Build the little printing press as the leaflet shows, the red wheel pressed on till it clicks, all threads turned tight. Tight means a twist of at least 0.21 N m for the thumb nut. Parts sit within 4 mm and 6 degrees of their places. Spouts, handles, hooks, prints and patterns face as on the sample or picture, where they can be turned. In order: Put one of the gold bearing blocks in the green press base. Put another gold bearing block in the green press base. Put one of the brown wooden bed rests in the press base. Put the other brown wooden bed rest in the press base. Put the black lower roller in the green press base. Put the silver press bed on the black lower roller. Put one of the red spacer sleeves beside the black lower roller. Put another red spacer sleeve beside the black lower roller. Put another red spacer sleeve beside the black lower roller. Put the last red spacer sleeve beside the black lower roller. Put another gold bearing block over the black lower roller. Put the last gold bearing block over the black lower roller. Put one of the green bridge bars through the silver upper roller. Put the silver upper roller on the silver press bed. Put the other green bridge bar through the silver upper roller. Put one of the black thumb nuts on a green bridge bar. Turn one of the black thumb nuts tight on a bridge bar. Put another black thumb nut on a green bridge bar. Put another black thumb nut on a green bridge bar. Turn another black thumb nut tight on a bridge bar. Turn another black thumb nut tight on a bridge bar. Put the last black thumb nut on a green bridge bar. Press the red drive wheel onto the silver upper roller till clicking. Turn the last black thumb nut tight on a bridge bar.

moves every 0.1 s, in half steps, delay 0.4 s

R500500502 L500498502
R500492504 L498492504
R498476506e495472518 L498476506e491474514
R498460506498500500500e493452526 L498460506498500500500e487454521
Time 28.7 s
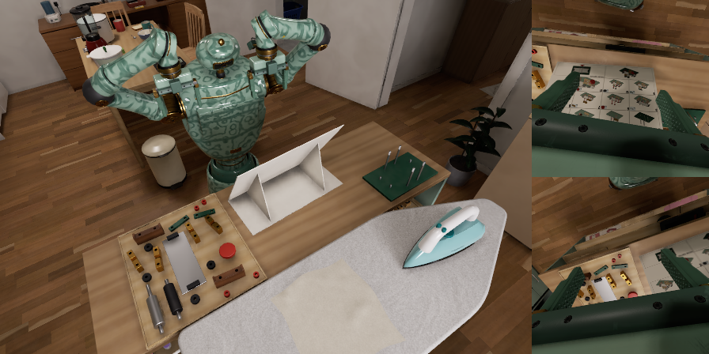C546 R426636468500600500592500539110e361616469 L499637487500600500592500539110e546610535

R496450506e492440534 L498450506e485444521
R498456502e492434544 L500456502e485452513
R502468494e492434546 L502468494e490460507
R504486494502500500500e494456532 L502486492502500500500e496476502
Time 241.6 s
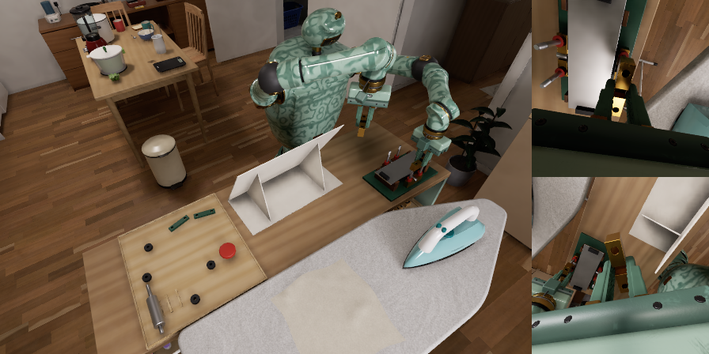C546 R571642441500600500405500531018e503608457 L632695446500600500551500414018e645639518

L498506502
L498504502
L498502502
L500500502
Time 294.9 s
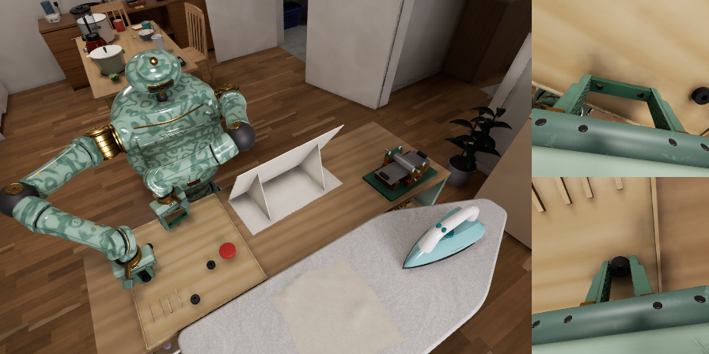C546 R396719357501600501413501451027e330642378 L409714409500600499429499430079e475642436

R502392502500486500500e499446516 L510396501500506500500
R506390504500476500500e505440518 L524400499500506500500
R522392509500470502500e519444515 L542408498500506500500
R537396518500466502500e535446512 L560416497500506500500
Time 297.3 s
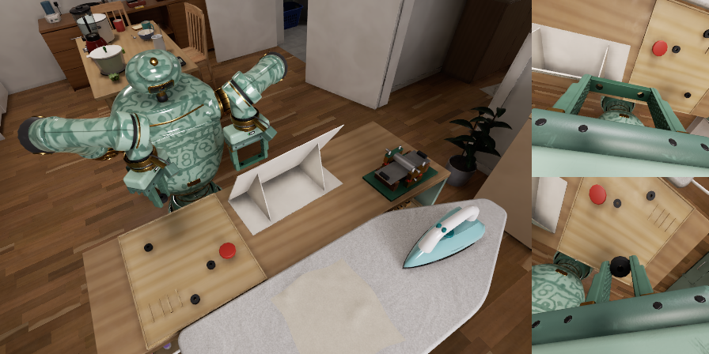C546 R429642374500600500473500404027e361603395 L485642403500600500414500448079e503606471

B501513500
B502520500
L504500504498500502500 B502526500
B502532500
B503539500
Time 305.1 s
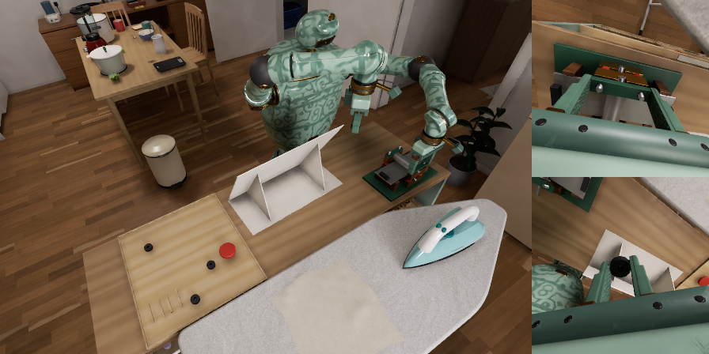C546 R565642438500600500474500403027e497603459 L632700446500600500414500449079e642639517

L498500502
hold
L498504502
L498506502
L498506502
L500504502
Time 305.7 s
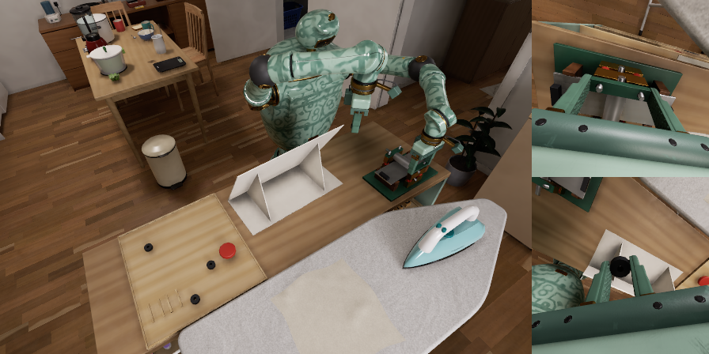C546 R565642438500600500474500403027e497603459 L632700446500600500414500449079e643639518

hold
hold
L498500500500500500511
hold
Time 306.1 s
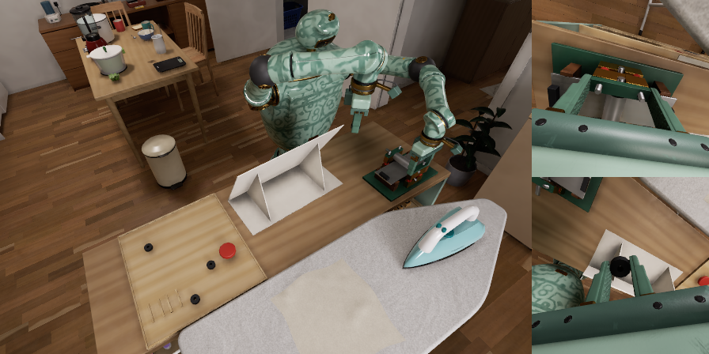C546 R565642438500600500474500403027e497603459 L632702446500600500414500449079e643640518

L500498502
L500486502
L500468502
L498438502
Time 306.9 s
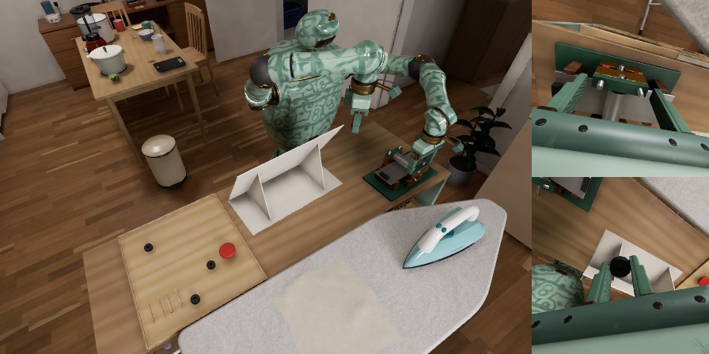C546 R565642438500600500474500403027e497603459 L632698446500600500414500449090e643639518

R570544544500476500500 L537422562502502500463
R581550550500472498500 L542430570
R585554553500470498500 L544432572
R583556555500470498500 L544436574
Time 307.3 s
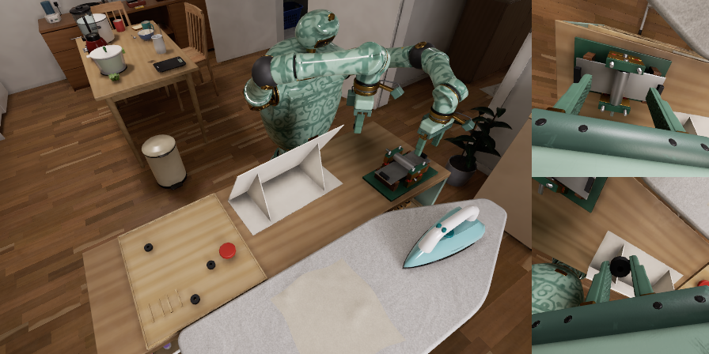C546 R568645440500600500479500402027e499603458 L634678449500600500414500449063e641628521

R583556555500468498500 L544436576500500500500
R583556553500468498500 L546438579
R583558553498468498500 L544438576
R577564550498468498500 L542444570502502500500
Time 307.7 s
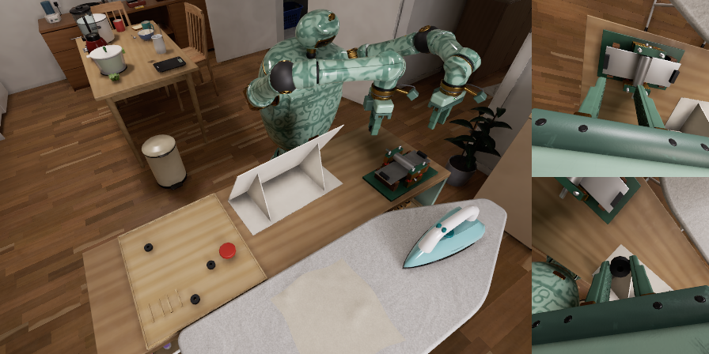C546 R585656450499600501499501400027e512608458 L643663464500600500414500449042e647619534

R572570544500466498500 L537448562
R552580531500464500500 L528462546
R529586518500466500500 L518476531
R510572507500476498500 L507488514
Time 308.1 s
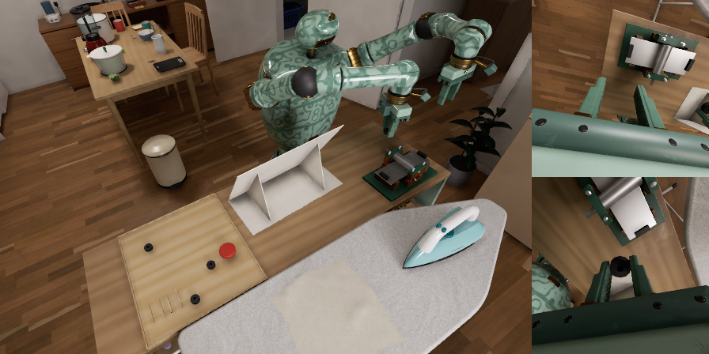C546 R603669462500600500522500403027e528616462 L653650479500600500414500449042e652612549

R502548502500488498500 L500494504500500500500
R500526500
R500512500 L500500502
R498504500
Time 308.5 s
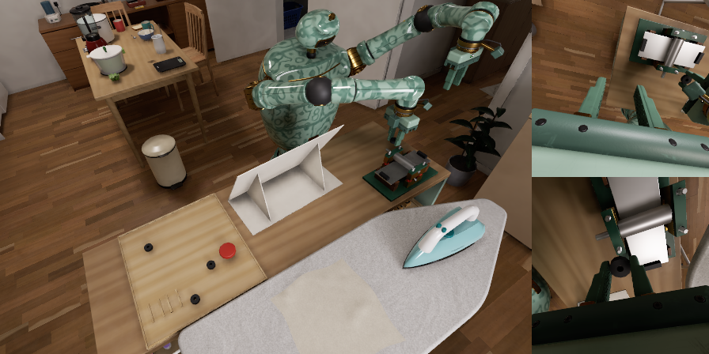C546 R613686468499600501545501411027e540626466 L659643488500600500413500450042e652609557

hold
hold
hold
hold
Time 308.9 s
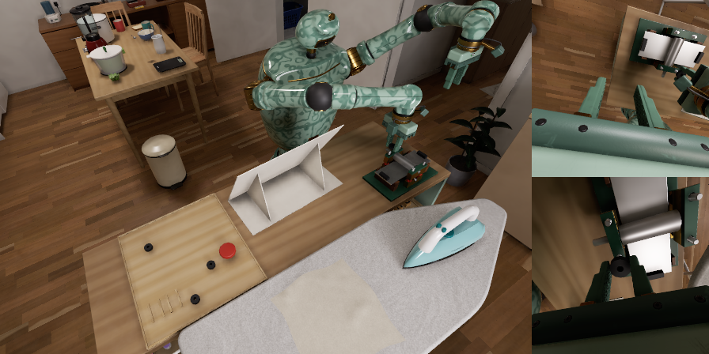C546 R613691468500600500548500412027e540630464 L659642488500600500413500450042e652609558

R498500502500498500500
R498504502
R498508502
R496508502
R496508502
R498508502
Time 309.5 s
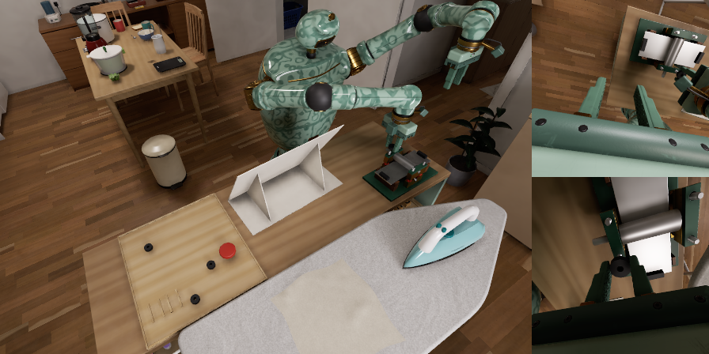C546 R613691468500600500549500413027e540630464 L659642488500600500413500450042e652609558

R500510502
R500510502
R498510502
R498508502
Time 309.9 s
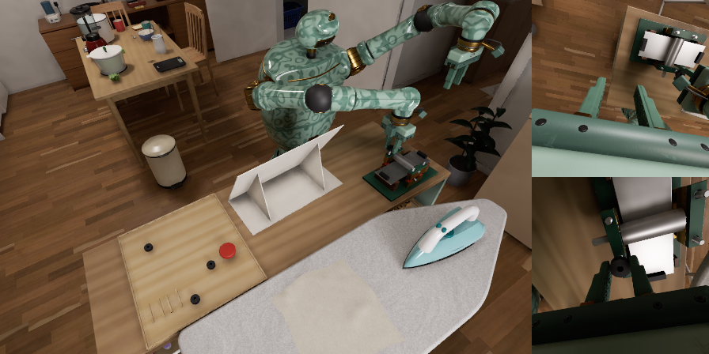C546 R612693468500600500549500413027e540631463 L659642488500600500413500450042e652609558

R498508500
R500506500
hold
R500500502
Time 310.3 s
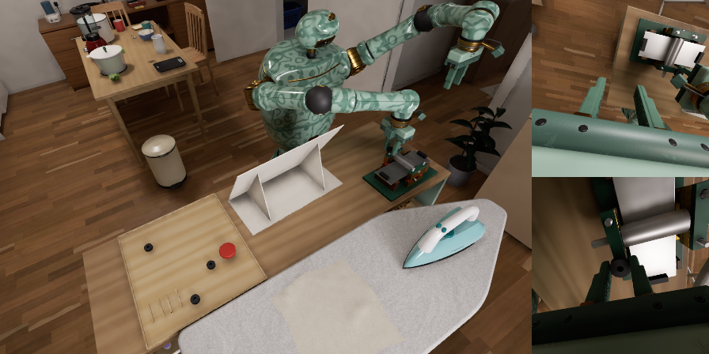C546 R612696468500600501549500413027e540632463 L659642488500600500413500450042e652609558

R500498502500500500500
hold
hold
R500498502500512500500
R500498502500528500500
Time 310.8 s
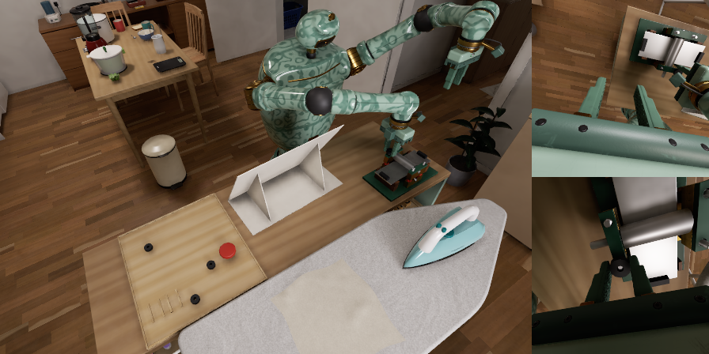C546 R612697468500600501549501413027e540633463 L659642488500600500413500450042e652609558

R500498502500560500500
R500498502500588500500
R500498502500604500500
R500498500498606500500
R500498500498606500500
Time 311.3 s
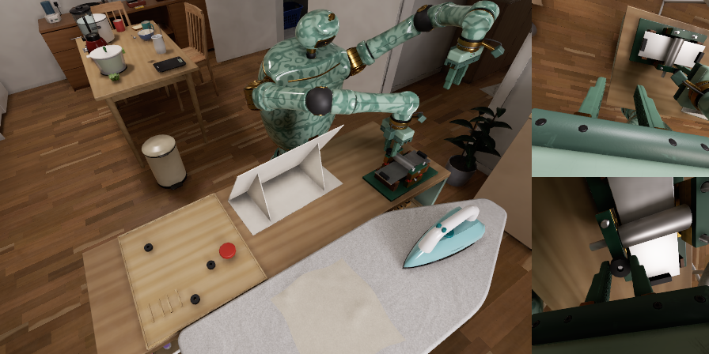C546 R612697468500600501536501407027e540633463 L659642488500600500413500450042e652609558

R500498500498604500500
R500498500498606500500
R500498500498606500500
R500498500498606502500
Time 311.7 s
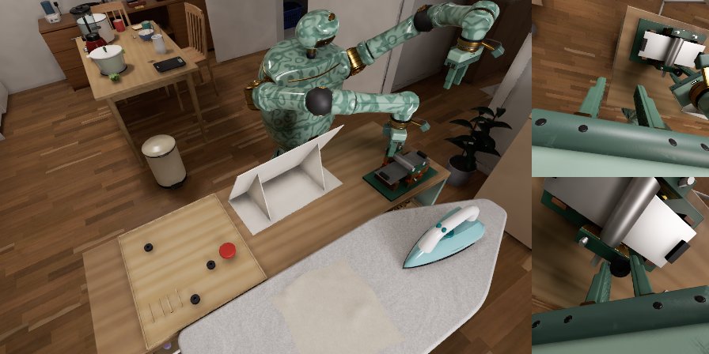C546 R612697468500600501462501407027e540633462 L659642488500600500413500450042e652609558

R498498500498606502500
R498498500498608502500
R498498500498606502500
R498498500498606502500
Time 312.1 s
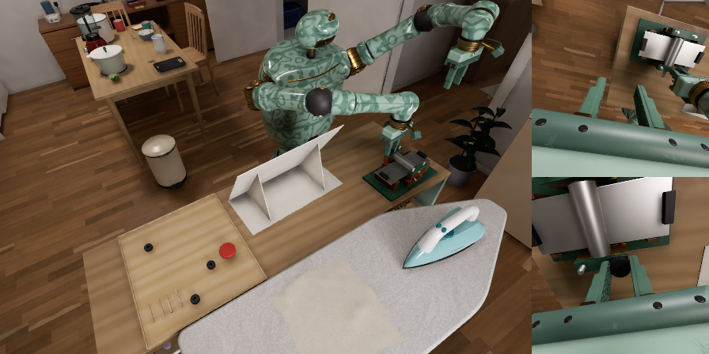C546 R612697468500600501413501451027e540633462 L659642488500600500413500450042e652609558

R498498500500606502500
R498498500500608500500
R498498500500606500500
R498498500500606502500
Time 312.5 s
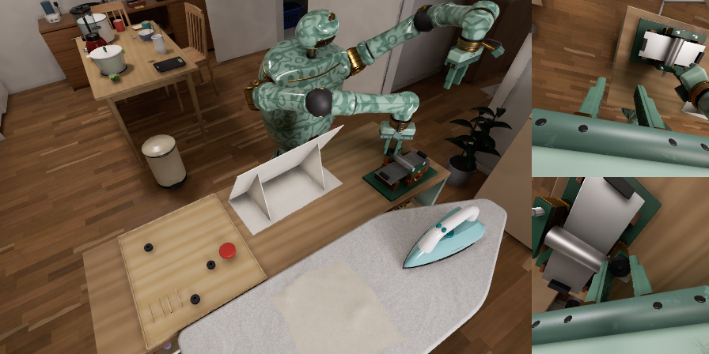C546 R612697468500600501404500527027e540634462 L659642488500600500413500450042e652609558

R498498500500600502500
R498498502500578500500
R498498502500550500500
R498498502500526500500
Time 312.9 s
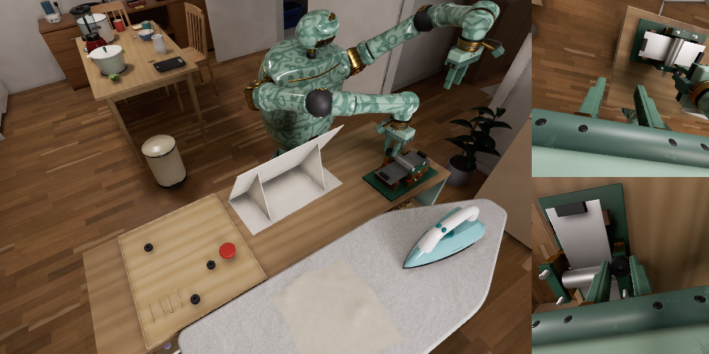C546 R612697468500600501451499587027e540634462 L659643488500600500413500450042e652609558

hold
hold
hold
R498498502500488500510
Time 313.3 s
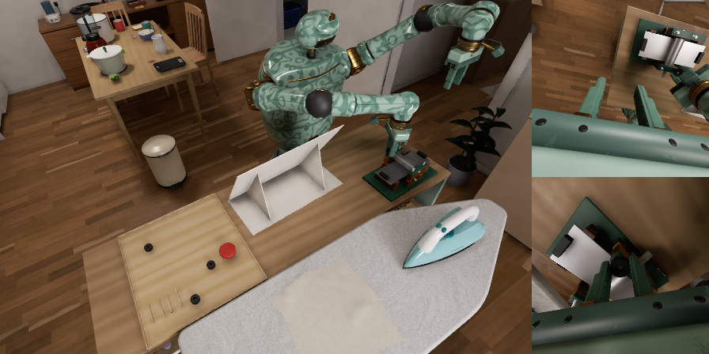C546 R612697468500600501506499600027e540635462 L659643488500600500413500450042e652609558

R498498502500470500500
R498498500500438500500
R500498500500410500500
R500498500500396500500
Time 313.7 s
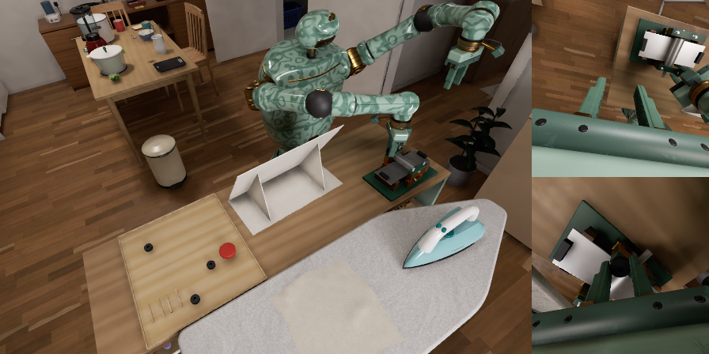C546 R612697468500600501510499599027e540635462 L659643488500600500413500450042e652609558

R498498502500394500500
R498500502500392500500
R500500500500392500500
R500500500500392500500
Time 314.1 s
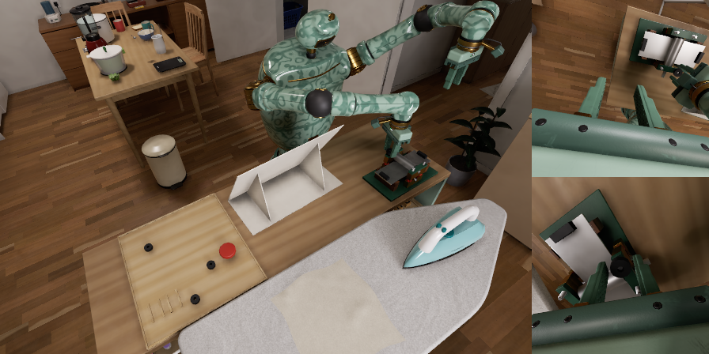C546 R612697468500600501468499595037e540634462 L659642488500600500413500450042e652609558

R500498500500392500500
R498498502500392500500
R498498502502392500500
R498498500502392500500
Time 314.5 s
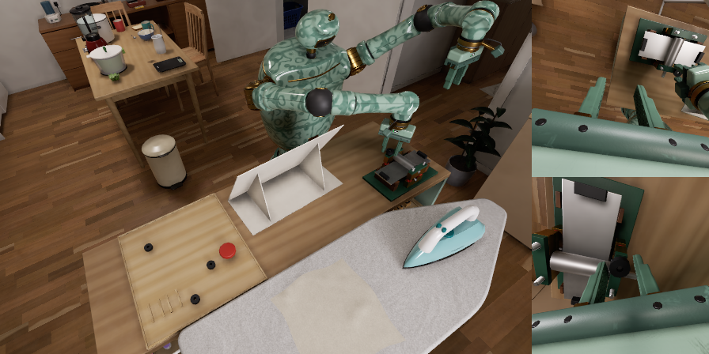C546 R612697468500600501411499545037e540634462 L659642488500600500413500450042e652609558

R500498500500394498500
R500500500500394498500
R500500502500394500500
R500498502500394500500
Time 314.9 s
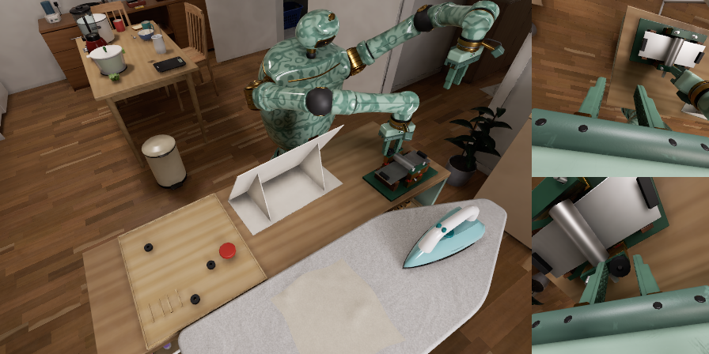C546 R612697468499600501405500468037e540633462 L659642488500600500413500450042e652609558

R500498500500394500500
R498498500500392500500
R498498502502394500500
R498498500502392500500
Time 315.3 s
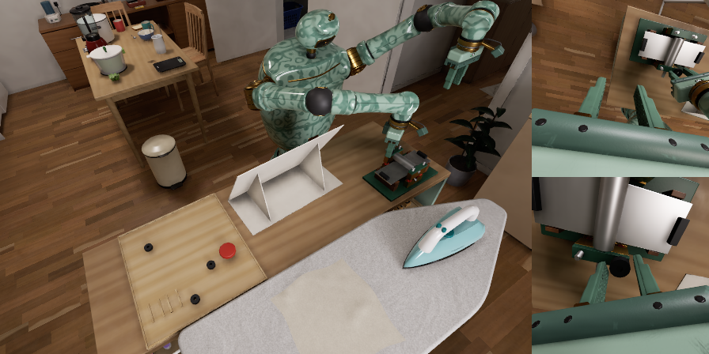C546 R612697468500600501456501410037e540633462 L659642488500600500413500450042e652609558

R500500500500392500500
R500500500500392498500
R500498502502394500500
R498498502502394500500
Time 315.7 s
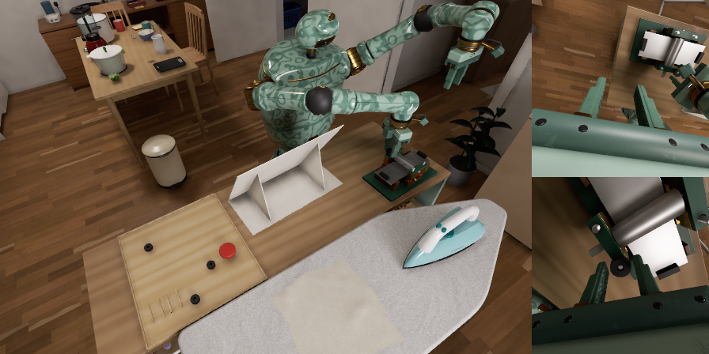C546 R612697468500600501532501405037e540633463 L659642488500600500413500450042e652609558

R498500502500392500500
R500498500500392500500
R500498500500392500500
R500498500500394500500
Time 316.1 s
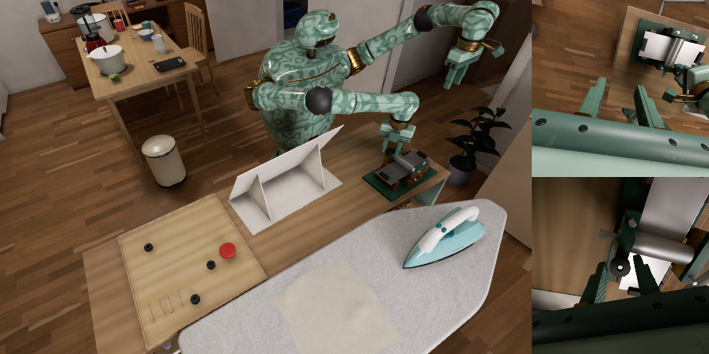C546 R612697468500600501590501456037e540633463 L659642488500600500413500450042e652609558

R498500500500398500500
R498498502500420500500
R500498502502450500463
R500498502500488500500
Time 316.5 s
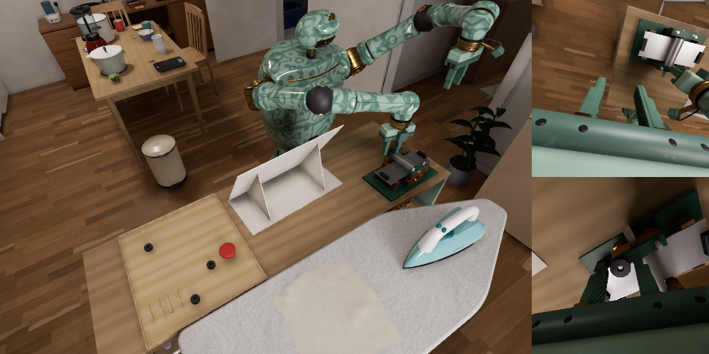C546 R612697468500600501591500542037e540632463 L659642488500600500413500450042e652609558

R500500502500520500500
R498500502500560500500
R498500502500590500500
R498500500500606500500
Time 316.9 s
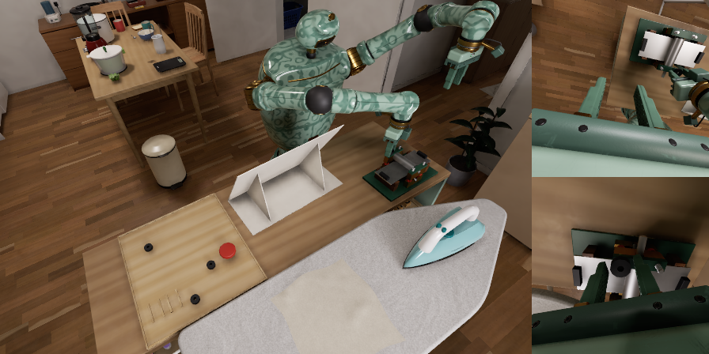C546 R612697468500600501560499580027e540632463 L659642488500600500413500450042e652609558

R498500500500606500500
R498500500498608500500
R498500502498606500500
R498500502500608500500
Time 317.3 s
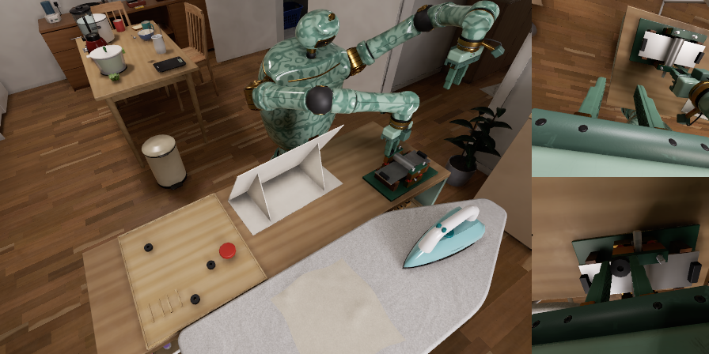C546 R612697468500600501586500551026e540632463 L659643488500600500413500450042e652609558

R498500502500608500500
R498500502500606502500
R498500502500606502500
R498500502500608500500
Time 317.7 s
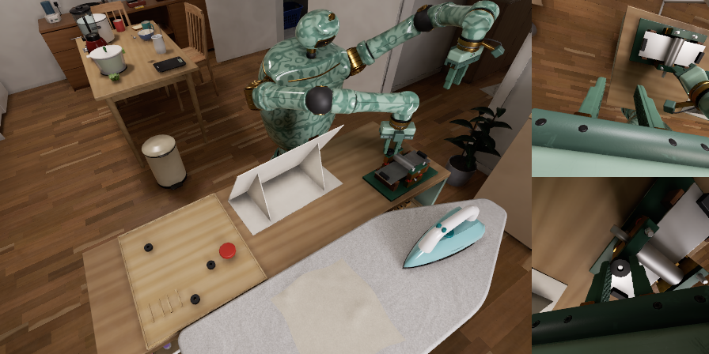C546 R612697468500600501597500476026e540632463 L659643488500600500413500450042e652609558

R498500502500610500500
R498500502500606502500
R498500502500608502500
R498498502498608502500
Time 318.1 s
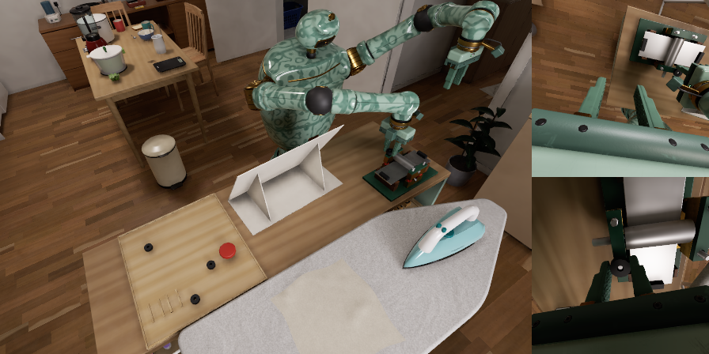C546 R612697468500600501552501414026e540633463 L659642488500600500413500450042e652609558

R498498502498606500500
R498498502498606500500
R498498502500606502500
R498498502500608502500
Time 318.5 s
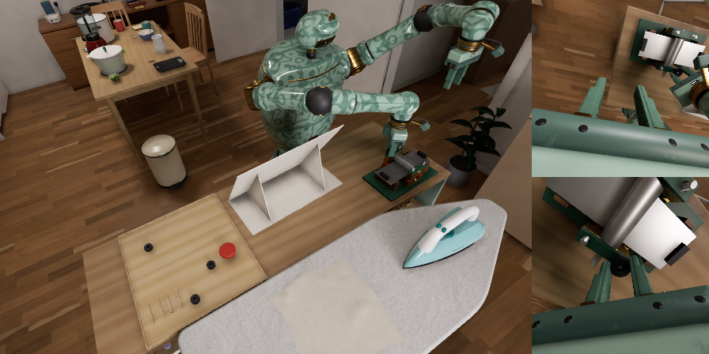C546 R612697468500600501475501403026e540633463 L659642488500600500413500450042e652609558

R498498502498606502500
R498498502498608502500
R498498502500608502500
R498498502500608500500
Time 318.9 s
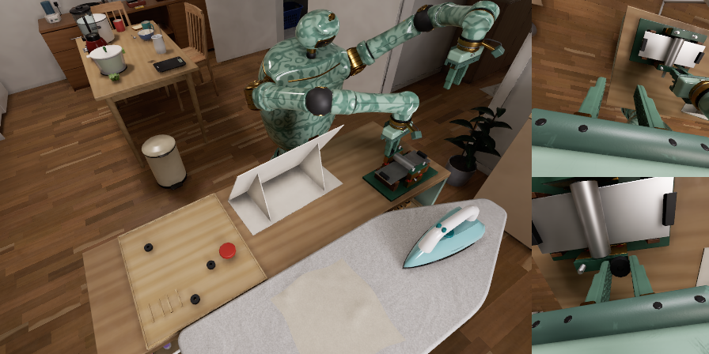C546 R612697468500600501414501450026e540633462 L659643488500600500413500450042e652609558

R498498502500608500500
R498498502500606502500
R498498502500606502500
R498498502500608500500
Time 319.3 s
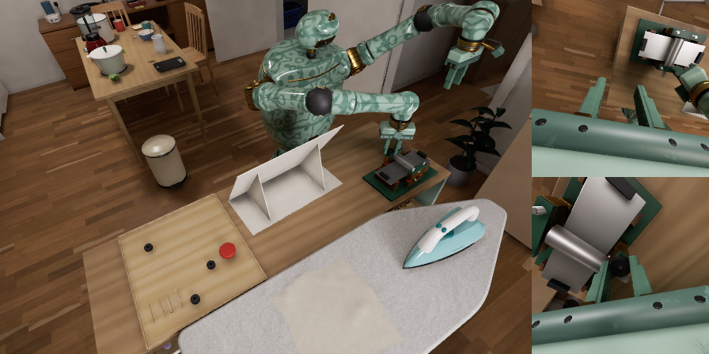C546 R612697468500600501403500525026e540633462 L659642488500600500413500450042e652609558

R498498502500602500500
R500498502500578500500
R500498502500550500500
R500498502500526500500
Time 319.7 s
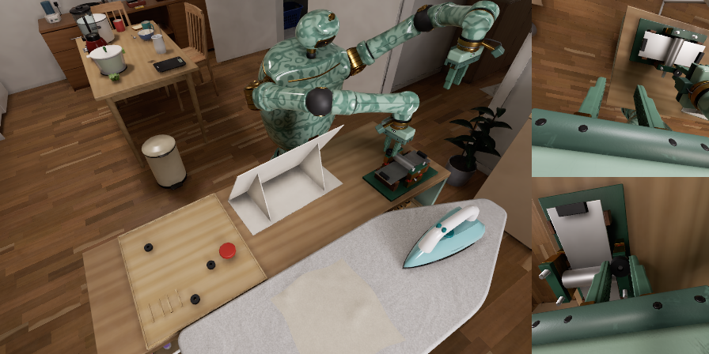C546 R612697468500600501450499587026e540633462 L659642488500600500413500450042e652609558

hold
hold
R498498502500488500511
R498498502500470500500
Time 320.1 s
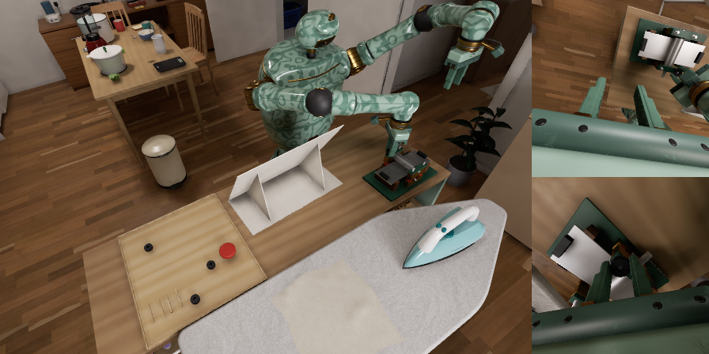C546 R612697468500600501506499600026e540634462 L659642488500600500413500450042e652609558

R500498500500438500500
R500500500500410500500
R498500500500398500500
R498498500500394500500
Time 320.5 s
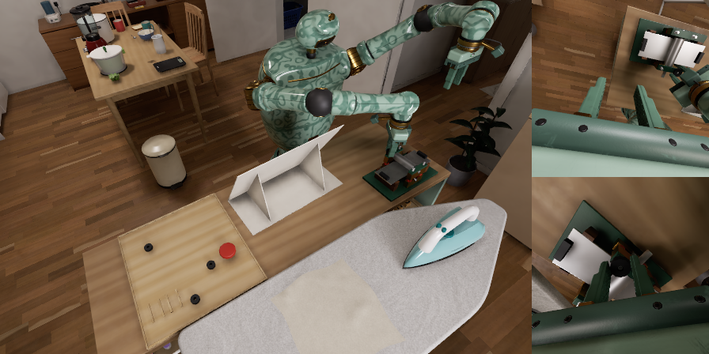C546 R612697468500600501504499600037e540634462 L659642488500600500413500450042e652609558

R500498500500394500500
R500498502500394500500
R500498502500392500500
R498498500500392500500
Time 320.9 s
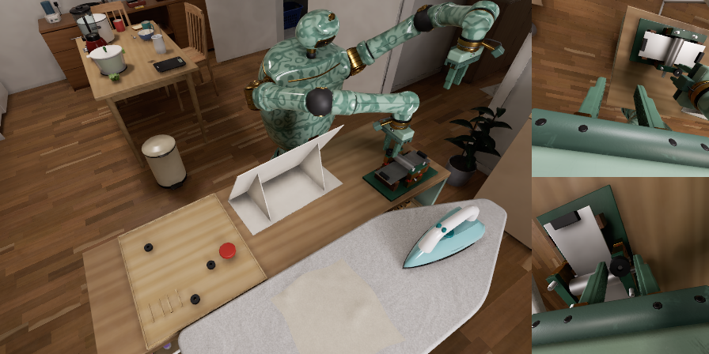C546 R612697468500600501451499587037e540633462 L659643488500600500413500450042e652609558

R498498500502392500500
R500500500502392500500
R500500500500394500500
R500498502500394498500
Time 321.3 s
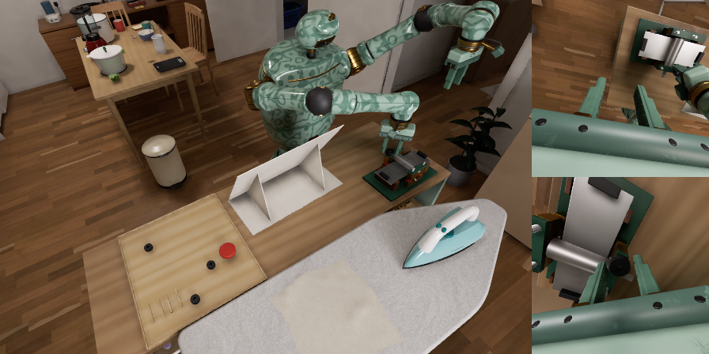C546 R612697468500600501404500526037e540633463 L659643488500600500413500450042e652609558

R498498502500392498500
R498498500500392500500
R500500500500394500500
R500500502500392500500
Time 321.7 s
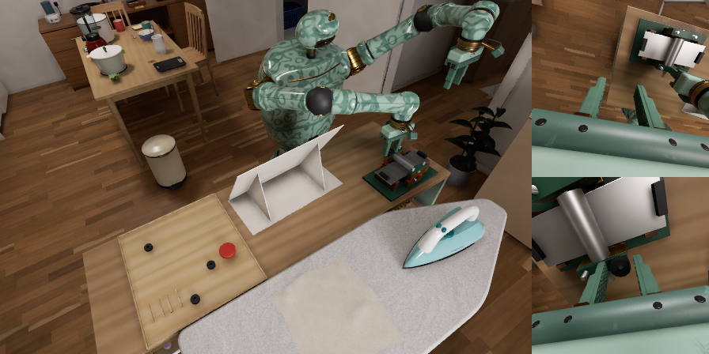C546 R612697468499600501413500450037e540633463 L659643488500600500413500450042e652609558

R500498502500392500500
R498498500502394500500
R498498500502392500500
R500500500500392500500
